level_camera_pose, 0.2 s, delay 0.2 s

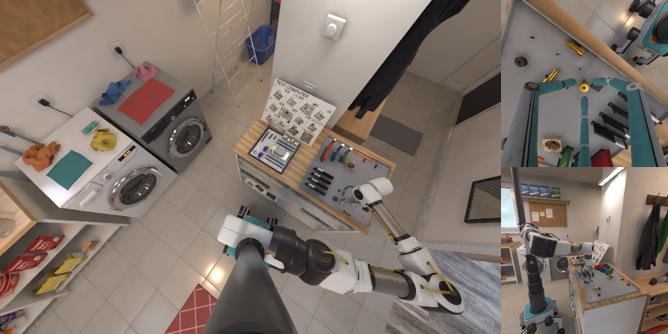R 558 1008 184, 0 100 1, -87 0 49, 40, tips 0 -26 199, 23 13 199, -23 13 199. Base. Camera 1061, -1 93 36, 100 1 0
R640752296500600501413500549040t500500500i500500500m500500500 B500500500

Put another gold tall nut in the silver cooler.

R640753296500600500412500547032t500505500i496498500m503498500
